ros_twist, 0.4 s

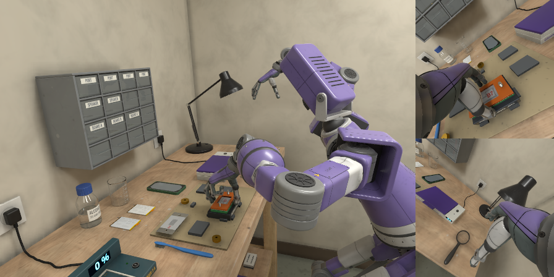R 377 -423 313, 0 0 -100, 100 0 0, 96, tips 15 -12 123, 21 106 124, 4 106 125, -13 107 122. L 470 175 49, -1 -2 -100, -99 10 0, 67, tips 15 -6 124, 24 -87 126, 7 -87 125, -10 -41 62. Base. Camera 248 986 497, 30 -92 -26, -96 -29 -8

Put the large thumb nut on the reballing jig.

right_twist: {linear: {x: 0.000, y: 0.000, z: 0.000}, angular: {x: 0.00, y: 0.00, z: 0.00}}
right_gripper: {position: 0.096}
right_thumb: {thumb_x: 0.000, thumb_y: 0.000, thumb_z: 0.000}
right_index: {index_x: 0.000, index_y: 0.000, index_z: 0.000}
right_middle: {middle_x: 0.000, middle_y: 0.000, middle_z: 0.000}
right_ring: {ring_x: 0.000, ring_y: 0.000, ring_z: 0.000}
left_twist: {linear: {x: 0.000, y: 0.000, z: 0.005}, angular: {x: 0.00, y: 0.00, z: 0.00}}
left_gripper: {position: 0.066}
left_thumb: {thumb_x: 0.000, thumb_y: -0.002, thumb_z: 0.000}
left_index: {index_x: 0.000, index_y: 0.000, index_z: 0.000}
left_middle: {middle_x: 0.000, middle_y: 0.000, middle_z: 0.000}
left_ring: {ring_x: 0.000, ring_y: 0.001, ring_z: 0.003}
cmd_vel: {linear: {x: 0.000, y: 0.000}, angular: {z: 0.000}}
